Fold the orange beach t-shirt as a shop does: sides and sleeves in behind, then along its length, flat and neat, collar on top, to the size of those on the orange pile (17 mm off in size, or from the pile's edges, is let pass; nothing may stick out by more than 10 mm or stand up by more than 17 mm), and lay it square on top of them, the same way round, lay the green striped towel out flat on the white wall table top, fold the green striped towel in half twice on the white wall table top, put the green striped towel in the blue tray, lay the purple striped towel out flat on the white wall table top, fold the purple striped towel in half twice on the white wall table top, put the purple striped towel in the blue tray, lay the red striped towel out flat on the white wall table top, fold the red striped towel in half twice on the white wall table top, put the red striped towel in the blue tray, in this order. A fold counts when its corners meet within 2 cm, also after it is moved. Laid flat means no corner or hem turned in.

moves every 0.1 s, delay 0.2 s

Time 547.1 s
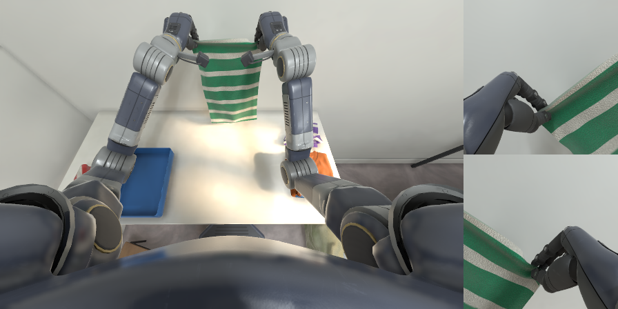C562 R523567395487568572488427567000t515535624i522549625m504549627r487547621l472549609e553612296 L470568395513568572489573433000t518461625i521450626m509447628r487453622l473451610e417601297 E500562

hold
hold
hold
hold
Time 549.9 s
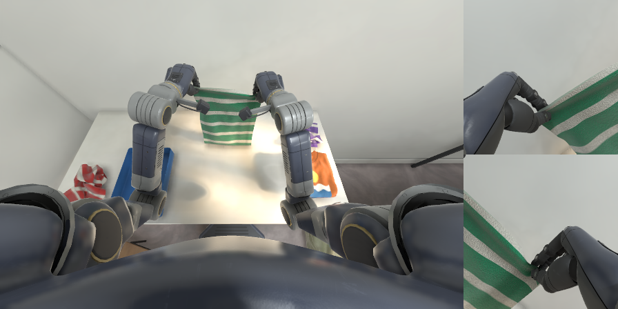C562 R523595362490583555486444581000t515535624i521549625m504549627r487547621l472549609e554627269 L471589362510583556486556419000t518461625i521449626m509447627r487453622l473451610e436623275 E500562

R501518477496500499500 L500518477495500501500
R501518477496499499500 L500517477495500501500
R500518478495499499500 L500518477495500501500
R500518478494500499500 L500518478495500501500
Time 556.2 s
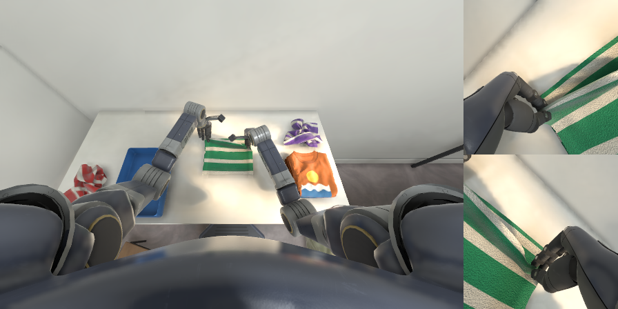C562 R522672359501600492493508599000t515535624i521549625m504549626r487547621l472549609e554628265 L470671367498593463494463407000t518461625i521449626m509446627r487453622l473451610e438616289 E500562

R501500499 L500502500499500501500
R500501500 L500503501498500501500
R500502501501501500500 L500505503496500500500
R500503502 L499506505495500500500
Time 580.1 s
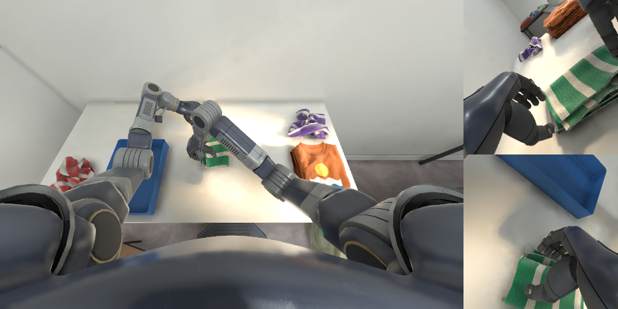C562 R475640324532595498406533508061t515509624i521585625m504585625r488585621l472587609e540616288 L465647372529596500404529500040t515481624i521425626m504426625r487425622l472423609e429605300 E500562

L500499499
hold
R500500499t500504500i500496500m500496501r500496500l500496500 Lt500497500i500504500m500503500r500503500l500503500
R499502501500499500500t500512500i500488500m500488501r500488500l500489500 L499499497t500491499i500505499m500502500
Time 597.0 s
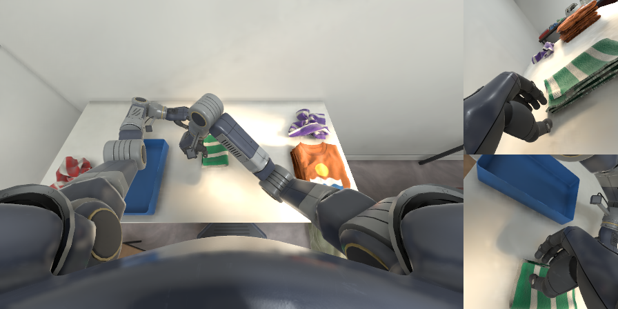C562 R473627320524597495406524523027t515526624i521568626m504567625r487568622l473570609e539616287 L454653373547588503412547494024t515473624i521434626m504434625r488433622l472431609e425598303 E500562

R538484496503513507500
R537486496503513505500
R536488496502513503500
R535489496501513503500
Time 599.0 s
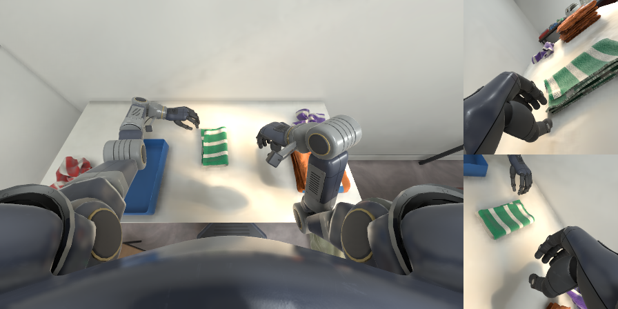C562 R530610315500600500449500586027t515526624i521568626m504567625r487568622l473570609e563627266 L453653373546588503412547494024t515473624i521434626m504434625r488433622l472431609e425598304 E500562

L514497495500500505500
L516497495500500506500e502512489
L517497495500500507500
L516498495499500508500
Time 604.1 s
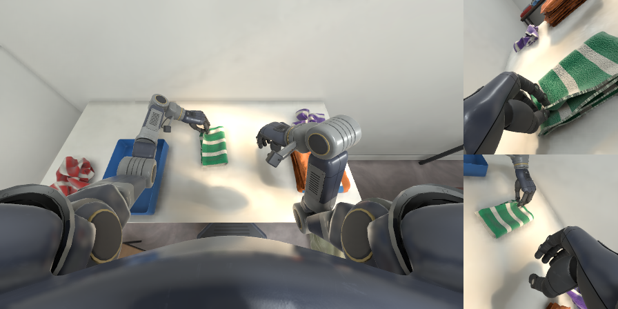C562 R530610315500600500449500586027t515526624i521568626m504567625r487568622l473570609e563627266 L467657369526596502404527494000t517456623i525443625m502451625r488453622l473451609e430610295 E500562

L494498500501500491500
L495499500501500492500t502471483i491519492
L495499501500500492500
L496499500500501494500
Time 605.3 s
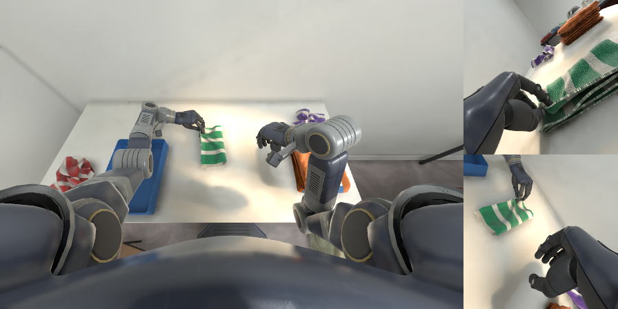C562 R530610315500600500449500586027t515526624i521568626m504567625r487568622l473570609e563627266 L463656371550587504414550494000t516449620i530446625m502452625r488453622l473451609e428605300 E500562

Lt500509501i491497499m502490500r499488501l498486501
L501500496t500525504i494488500m501481501r499478502l500480500
Lt500530505i497489499m500484501r500484500l500486500
L500499497t500525504i497490500m502484501r501490499l501493499
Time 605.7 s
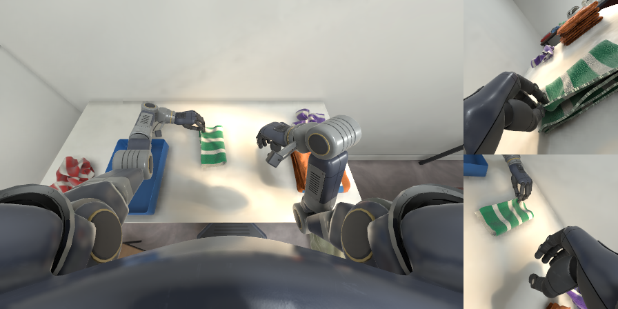C562 R530610315500600500449500586027t515526624i521568626m504567625r487568622l473570609e563627266 L463656370550587504414550494000t515449619i524440626m503447624r487444622l471441610e428605299 E500562

L499498498t500509501i497494499m502488500l501496499
L497498498t500501500
L496498499t500498500i498502499
L495497499t500492499i499503500m501499501r500502500l500501500
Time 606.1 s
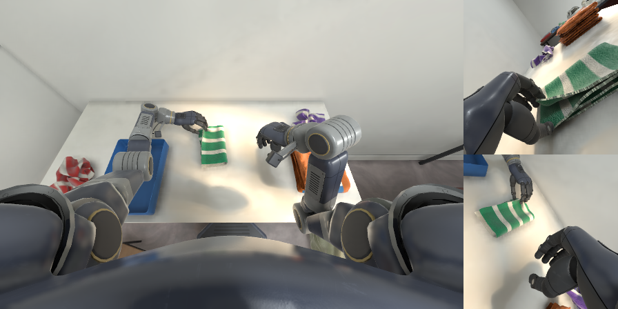C562 R530610315500600500449500586027t515526624i521568626m504567625r487568622l473570609e563627266 L463656369550587504414550494036t515478624i521425625m504429625r487431622l472429609e428606298 E500562

L494496499t501481496i499510499m500504500
L492495499t503471490i499517497m500508499
L491495499t503472488i499518496m501508498l500501500
L491495499t499517504i500500501m501496502r500498500l500499500
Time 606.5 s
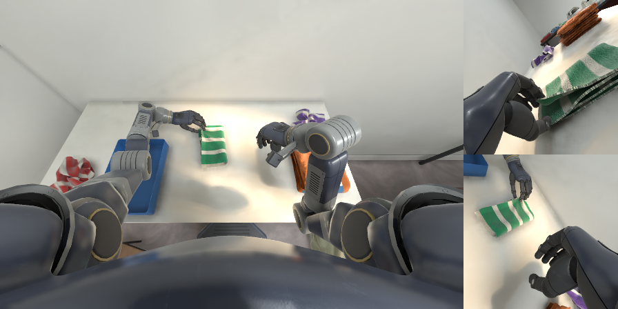C562 R530610315500600500449500586027t515526624i521568626m504567625r487568622l473570609e563627266 L460655370550587504414550494018t516464622i521428625m504432624r487432622l472429609e427605298 E500562

L490495499t497528509m500491504
L489494499t498528507i499496501m500490503
L488493498t499510501i499500500
L487493498t500501500m501495501
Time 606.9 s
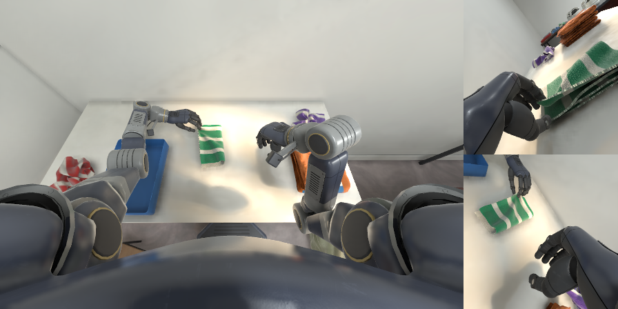C562 R530610315500600500449500586027t515526624i521568626m504567625r487568622l473570609e563627266 L456653370550587504414550494026t515472624i522429626m504432625r487431622l472429609e425604299 E500562

L488494499i499503500
L493496499i499504499
Li499506499
Lm501497500
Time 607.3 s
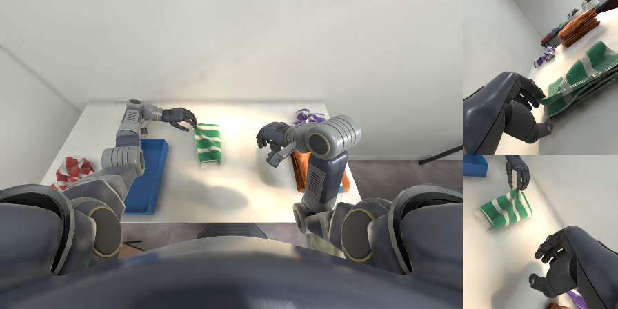C562 R530610315500600500449500586027t515526624i521568626m504567625r487568622l473570609e563627266 L450651370550587504414550494033t515476624i522426626m504430626r487430622l472429609e423602300 E500562

Li498507499
Li498507499
Li498508499
Li498508498
hold
Li499508498
hold
Li499508498
Lm501494502
R497500500499499500500
R492500500499497499500
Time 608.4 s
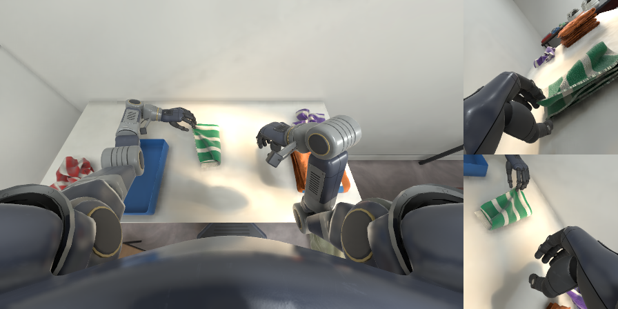C562 R530610315500600500449500586027t515526624i521568626m504567625r487568622l473570609e563627266 L450651370550587504414550494030t515476625i521430625m504432625r487430622l472429609e423602300 E500562

R485500501499494499500 Lm500494502
R478501502498492499500 Li498508499
R473503503497489498500
R470505503496487497500
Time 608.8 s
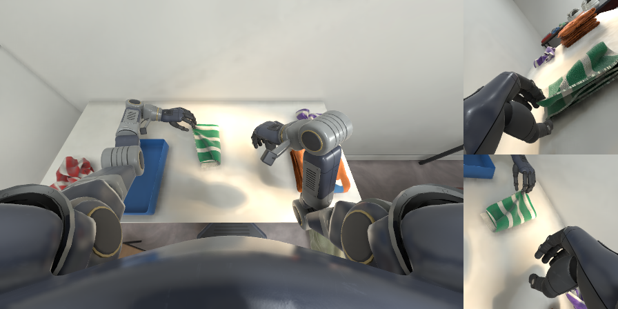C562 R525610316501600498444502583027t515526624i521568626m504567625r487568622l473570609e563626269 L450651370550587504414550494030t515476625i521431625m504431626r487430622l472429609e423602300 E500562

R469507503496487497500
R469508503497487497500e498492518 Li499505499m501495500
R470509504497487497500 Li499504499m501496500
R471510504497487497500 L501498498i500502499
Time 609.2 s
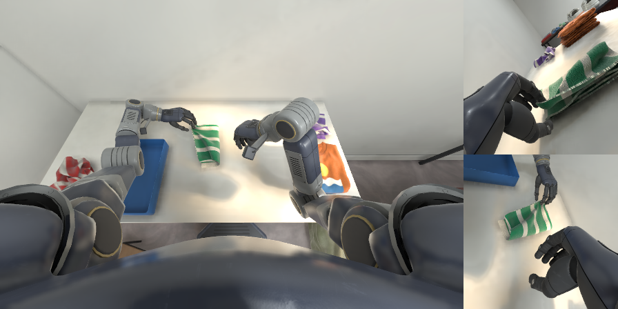C562 R512613318507600493430510570027t515526624i521568626m504567625r487568622l473570609e562623277 L450651370550587504414550494029t515476625i520434625m504429626r487430622l472429609e423602300 E500562

R471511504498487497500 Li500501499m501499500
R472512504498487497500 Li500500499m501500500
R472512504497487496500
R473513505498487496500 Li500499500m501501499
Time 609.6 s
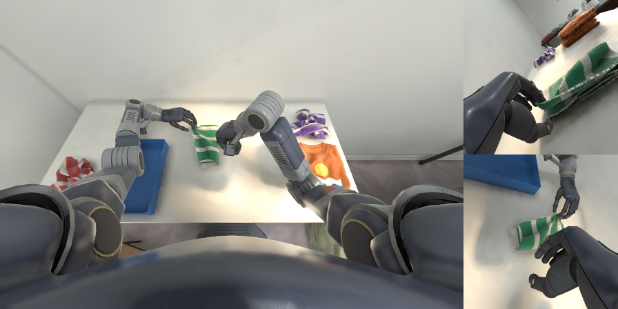C562 R499618320514599491418517554027t515526624i521568626m504567625r487568622l473570609e559619285 L450651369550587504414550494030t515476625i521434625m504427626r487430622l472429609e423602299 E500562

R473513505498487496500 Li500498501m501502500
R474514504498488496500 Lm501503499
R473515505499487496500 Li500497501
R472517506499485495500 Lm500504499
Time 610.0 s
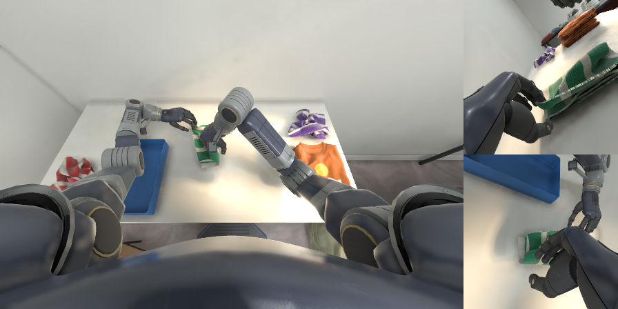C562 R487624322523597490410525536027t515526624i521568626m504567625r487568622l473570609e554615292 L450651369550587504414550494030t515476625i521434625m504427626r487430622l472429609e423602299 E500562

R471518507499484494500 Li499496501m500505499
R471520508499484493500
R472523507500485494500 Li499495501m500506499
R476526506500486495500 Lm500506498
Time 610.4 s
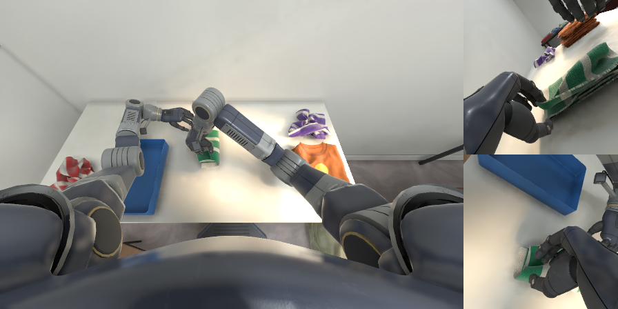C562 R474631326534594495407534514027t515526624i521568626m504567625r487568622l473570609e546609298 L450651369550587504414550494030t515476625i521433625m504428626r487430622l472429609e423602299 E500562

R482528505500489496500 Li500495501m501506498
R489529503501493498500 Li500494500m501506498
R496530501501496499500 Lm501506498
R501532499
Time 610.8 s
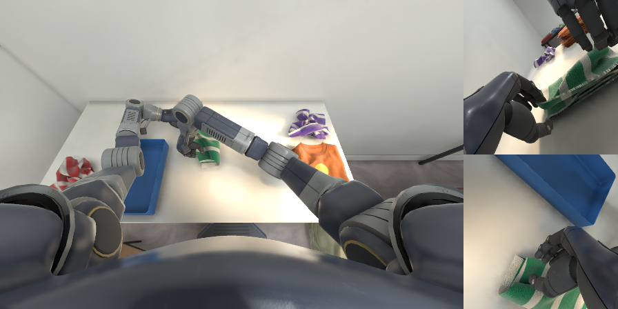C562 R465643329542591501409542496027t515526624i521568626m504567625r487568622l473570609e536603302 L450651369550587504414550494030t515476625i521433625m504429626r487430622l472429609e423602299 E500562

R504528499 Lm501506498
R506521499 Li500495501
R506512499 Li500494501m501506498
hold
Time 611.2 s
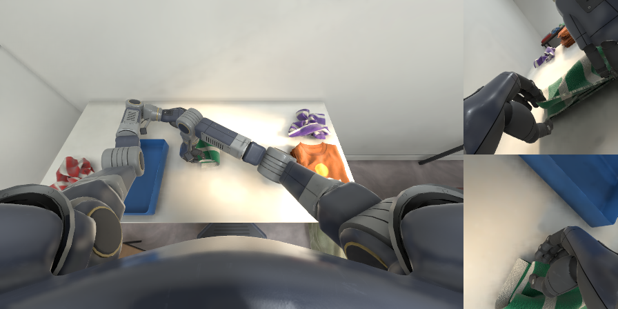C562 R465656329543590502410543495027t515526624i521568626m504567625r487568622l473570609e535606299 L450651369550587504414550494030t515476625i521432625m504430625r487430622l472429609e423602299 E500562

R501500499 Li500495501m501506499
R501500499
hold
Li499498501m500503500
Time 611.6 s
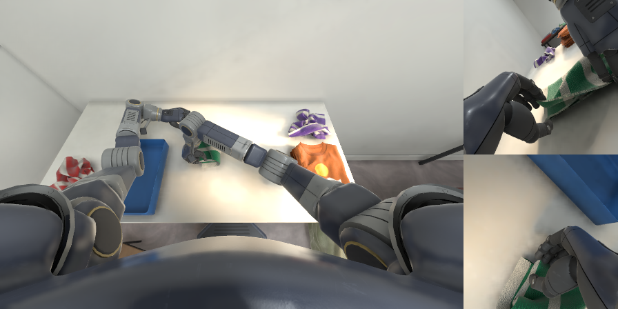C562 R466658329542591502410542495027t515526624i521568626m504567625r487568622l473570609e536607298 L450651369550587504414550494030t515476625i522429626m504433625r487430622l472429609e423602299 E500562

Lm500502500
R501498499500500501500 L502498499i499500500m500501500
R501497499500500503500 L505496498500500501500m501500499
R501496499500500506500 L508494498500500502500i499501499
R502495498500500508500 L510493498500500502500i499501499m501499500
R502494498499500510500 L513492499500500503500i499502499m500498500
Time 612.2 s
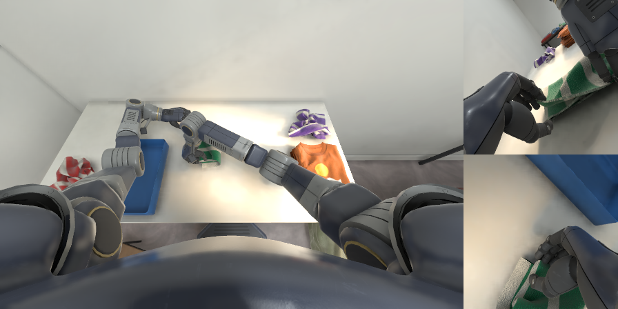C562 R466658329540591502409541495027t515526624i521568626m504567625r487568622l473570609e537608298 L451650369549587504413550494030t515476625i521428626m504434625r487430622l472429609e423603299 E500562

R502494499499500512500 L515493499500500504500
R503495499499500512500 L515494499500500504500i499503500m500497501
R503495499499500512500 L516496499500500505500m500496502
R504496499500500512500 L518497500500500506500i499504500
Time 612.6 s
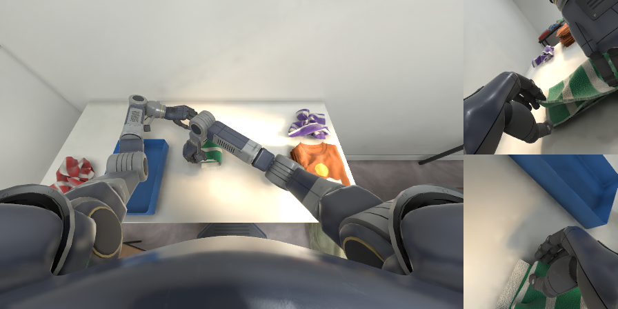C562 R466656329527596502404527494027t515526624i521568626m504567625r487568622l473570609e543612295 L456648369545589504411545494030t515476625i521428625m504434624r487430622l472429609e425606296 E500562

R504496499500500512500e515509490 L519498500499500507500i499505499m501496501e503502499
R504497499499500512500 L516498500499500508500m501496501
R504497499499500512500 L511498500500500507500i499505499
R504498499499500512500 L505501500500500505500
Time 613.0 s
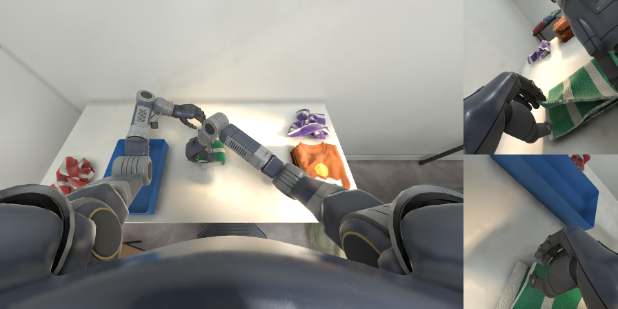C562 R466654329508600501401509494027t515526624i521568626m504567625r487568622l473570609e549616290 L463647370537593503407537494030t515476625i521429626m504432625r487430622l472429609e427608295 E500562

R504498499499500513500 L499507500500500503500i499505499m500495502
R505499499499500513500 L495511500500500502500i499506499
R505499500500500511500 L492513500500500502500i499506498
R504500499500500508500 L492513500500500502500i500504499m501497500
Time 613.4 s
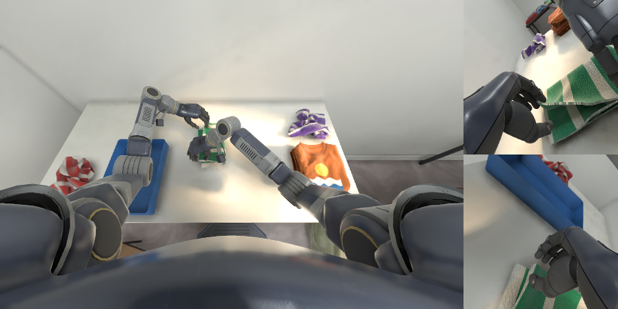C562 R467654329490599499401490494027t515526624i521568626m504567625r487568622l473570609e554621283 L465648370529596502405529494030t515476625i521429626m504432625r487430622l472429609e428608295 E500562

R503501499499500506500 L493512500500500502500
R502501499500500504500 L494510499i500501500
R502501499500500502500 L496507499500500501500i500499500m500500499
L498504499m500501499
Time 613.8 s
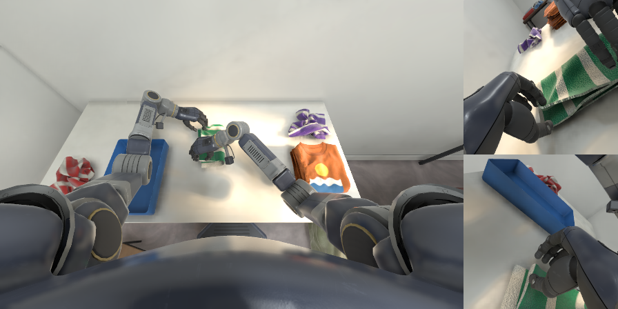C562 R468653329476597499403476494027t515526624i521568626m504567625r487568622l473570609e556623278 L461654371527596502404527494030t515476625i521434625m504428626r487430622l472429609e427607296 E500562

R501500499 Li500499500
Li500499501m500502500
Li500498501m500503500
hold
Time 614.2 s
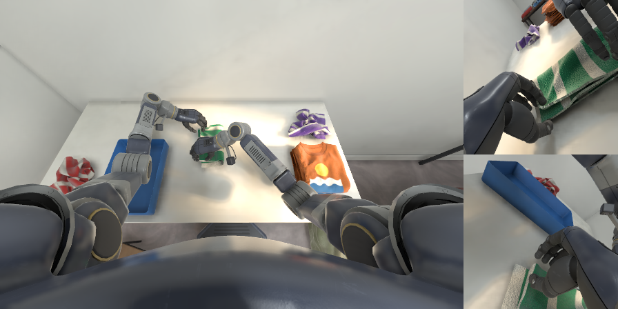C562 R468654329474597499404474494027t515526624i521568626m504567625r487568622l473570609e556623277 L460656371526597502404526494030t515476625i521433625m504428626r487430622l472429609e427607297 E500562

Li500498500m500503499
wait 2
Li500498500m500502499
R500499499500500498500
R498499500500500495500
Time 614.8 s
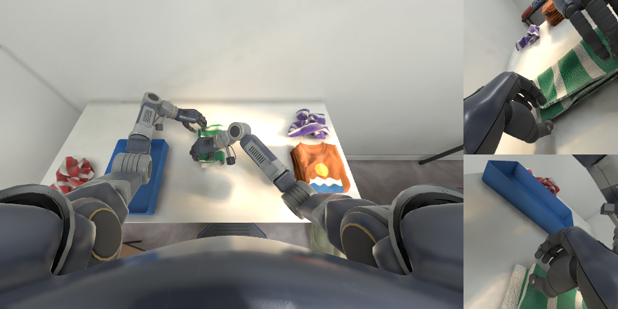C562 R468654329474597498403474494027t515526624i521568626m504567625r487568622l473570609e556623277 L460656371526597502404526494030t515476625i521431625m504430625r487430622l472429609e427607297 E500562

R496499501501500492500 Li499499500
R495499501501500490500
R495499500501500488500 Lm500501500
R495499500501500486500
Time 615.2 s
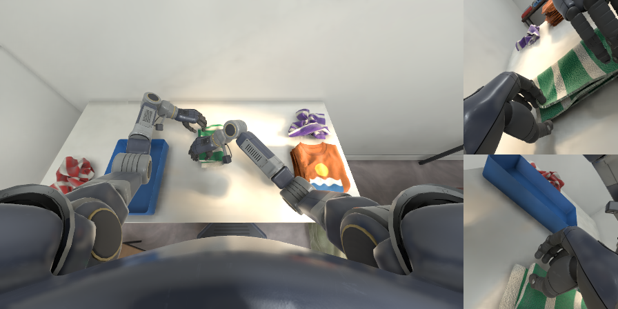C562 R467654329483599499402483494027t515526624i521568626m504567625r487568622l473570609e555622280 L460656371526597502404526494030t515476625i521431625m504431625r487430622l472429609e427607297 E500562

R495499500501500486500 Lm501501501
R495500500501500486500
R496502500501500486500 Li500499501
R496503500501500486500
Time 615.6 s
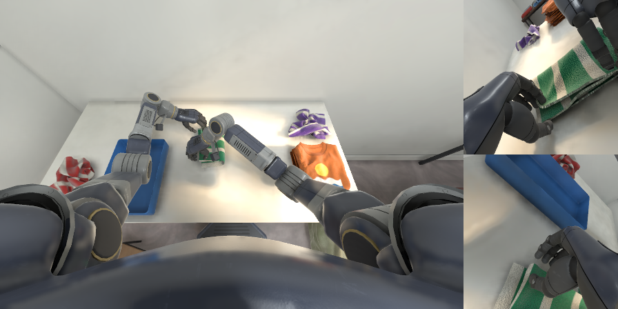C562 R465654330504600500400504494027t515526624i521568626m504567625r487568622l473570609e550617288 L460656371526597502404526494030t515476625i521430625m504431625r487430622l472429609e427607297 E500562

R497505499501500486500
R497506499501500486500
R498508499501500485500 Lm500501499
R498508499501500485500 Li500500499
